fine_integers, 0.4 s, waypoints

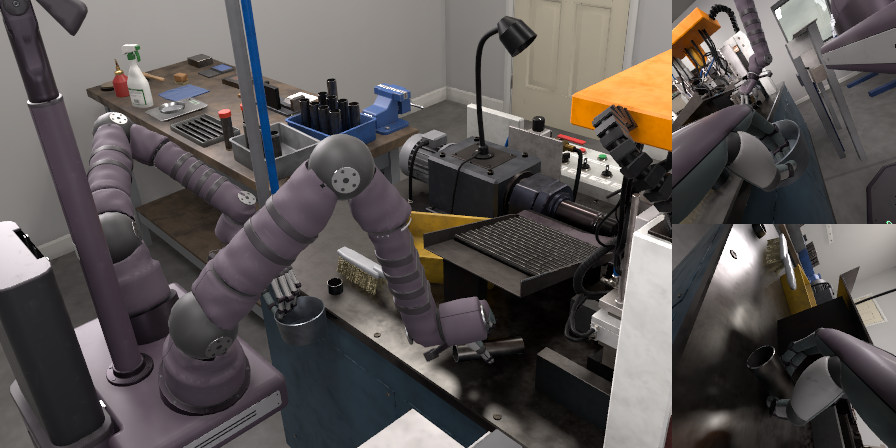R 570 -362 33, 44 -13 -89, 48 87 11, 29, tips 15 18 139, 24 61 140, 6 64 140, -9 36 58, -23 35 52. L 356 82 5, -10 -43 -90, -16 90 -41, 0, tips 15 -35 139, 19 -50 141, 5 -44 139, -12 -44 136, -28 -53 120. Camera -284 -1085 986, 50 71 -50, 78 -62 -9
57018,-36246,3346,7014,25657,-183,2902,1524,1833,13920,2433,6055,13996,569,6414,13990,-893,3565,5816,-2305,3495,5195,35601,8170,529,1965,-29311,6516,0,1498,-3544,13909,1897,-4993,14092,467,-4422,13869,-1249,-4433,13587,-2819,-5313,11953

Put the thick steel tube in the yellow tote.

53423,-29530,7346,8092,25477,-824,1412,1702,4923,13032,2109,4451,13406,576,4908,13399,-892,3684,5779,-2304,3483,5200,35585,8187,540,2072,-29381,6491,0,1118,-6433,12616,1859,-3071,13162,497,-3898,13581,-1196,-4194,13468,-2818,-5242,11927
